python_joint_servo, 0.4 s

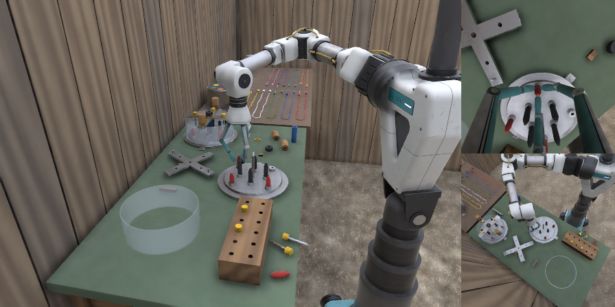R joints 119 74 -123 111 -87 79 41, 438 -339 55, -1 1 -100, -99 11 1, 20, tips 0 -16 198, 14 8 200, -15 8 199. Torso joints 306. Base. Camera 489 738 625, -2 -89 -45, -100 3 -2
arm.servo_j([2.077, 1.285, -2.150, 1.938, -1.513, 1.381, 0.722])
arm.gripper.move(0.020)
arm.move_thumb(0.000, -0.016, 0.198)
arm.move_index(0.014, 0.008, 0.200)
arm.move_middle(-0.015, 0.008, 0.199)
torso.move(0.306)
base.move(0.000, 0.000, 0.000)

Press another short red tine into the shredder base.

arm.servo_j([2.086, 1.285, -2.142, 1.937, -1.505, 1.396, 0.721])
arm.gripper.move(0.023)
arm.move_thumb(0.000, -0.018, 0.199)
arm.move_index(0.016, 0.009, 0.200)
arm.move_middle(-0.015, 0.009, 0.199)
